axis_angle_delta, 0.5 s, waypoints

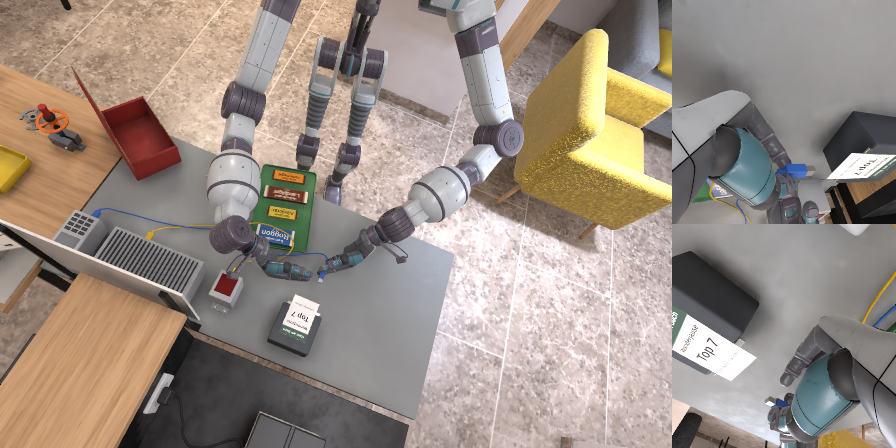R 793 -49 897, 11 99 -6, -9 -5 -99, 17, tips 22 32 153, 23 84 155, 9 55 92. L 762 6 886, 56 -83 0, 8 6 99, 0, tips 21 -42 153, 24 -71 155, 9 -56 78. Base. Camera 1130 -123 1992, -42 12 -90, -11 98 18

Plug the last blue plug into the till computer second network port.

right position: -0.1 -3.3 2.9; rotation: 0.13 -0.29 0.95 0.1; gripper: 1.6; thumb: 0.0 0.0 0.0; index: 0.0 0.0 0.0; middle: 0.0 0.0 0.0
left position: 0.0 0.0 0.0; gripper: 0.0; thumb: 0.1 -0.8 -0.2; index: 0.1 0.8 -0.2; middle: 0.0 0.0 0.0
base: 0.0 0.0 0.0
